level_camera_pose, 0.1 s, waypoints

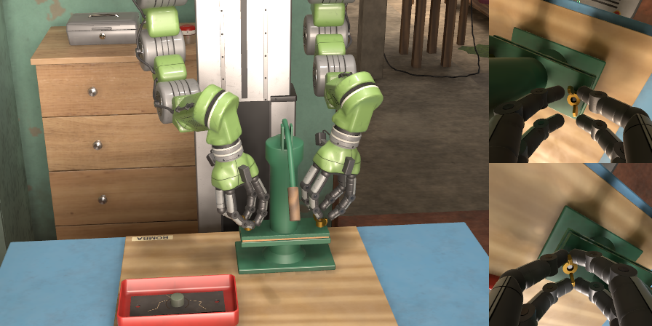R -2 757 1426, 23 97 2, 80 -20 57, 0, tips 18 -8 146, 18 6 146, -18 10 146, -18 -4 145. L 152 739 1437, -25 97 -2, 89 24 38, 13, tips 19 14 146, 18 -15 147, -18 -15 147, -18 15 147. Base. Camera 864, 0 40 91, 100 1 0
R500689606523597502580480557000t500500500i500500500m500500500r500500500 L538685609475597498589524538013t500500500i500500500m500500500r500500500 B500500500

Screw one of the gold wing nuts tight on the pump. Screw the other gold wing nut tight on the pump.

R500689607524597502579480558000t500516492i500476486m500481490r500519490 L538689610476597499581521555002t500495500i500507500m500506500r500493500 B501500500
